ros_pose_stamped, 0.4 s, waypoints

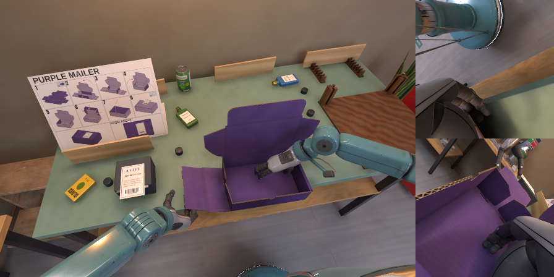R 454 -36 817, 14 0 -99, 3 100 1, 80, tips 14 -1 125, 20 94 125, 4 95 125. L 400 292 867, 86 -13 -49, 47 57 67, 52, tips 15 -14 125, 21 -80 125, 4 -81 126. Base. Camera 143 228 1517, 59 -8 -81, -18 -98 -4
right_pose: {position: {x: 0.4537, y: -0.0362, z: 0.8170}, orientation: {x: 0.015, y: 0.997, z: 0.004, w: 0.071}}
right_gripper: {position: 0.0804}
right_thumb: {thumb_x: 0.0143, thumb_y: -0.0007, thumb_z: 0.1246}
right_index: {index_x: 0.0205, index_y: 0.0945, index_z: 0.1255}
right_middle: {middle_x: 0.0041, middle_y: 0.0951, middle_z: 0.1251}
left_pose: {position: {x: 0.3998, y: 0.2916, z: 0.8670}, orientation: {x: 0.425, y: 0.752, z: 0.181, w: 0.470}}
left_gripper: {position: 0.0520}
left_thumb: {thumb_x: 0.0152, thumb_y: -0.0138, thumb_z: 0.1246}
left_index: {index_x: 0.0214, index_y: -0.0803, index_z: 0.1255}
left_middle: {middle_x: 0.0043, middle_y: -0.0813, middle_z: 0.1255}
base: {forward: 0.0000, left: 0.0000, turn_left: 0.000}

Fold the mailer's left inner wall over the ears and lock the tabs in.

right_pose: {position: {x: 0.4529, y: -0.0385, z: 0.8089}, orientation: {x: 0.015, y: 0.998, z: -0.005, w: 0.068}}
right_gripper: {position: 0.0815}
right_thumb: {thumb_x: 0.0154, thumb_y: -0.0016, thumb_z: 0.1246}
right_index: {index_x: 0.0208, index_y: 0.0953, index_z: 0.1255}
right_middle: {middle_x: 0.0042, middle_y: 0.0948, middle_z: 0.1251}
left_pose: {position: {x: 0.4126, y: 0.2706, z: 0.8933}, orientation: {x: 0.373, y: 0.823, z: 0.064, w: 0.424}}
left_gripper: {position: 0.0517}
left_thumb: {thumb_x: 0.0152, thumb_y: -0.0136, thumb_z: 0.1246}
left_index: {index_x: 0.0213, index_y: -0.0799, index_z: 0.1255}
left_middle: {middle_x: 0.0036, middle_y: -0.0808, middle_z: 0.1255}
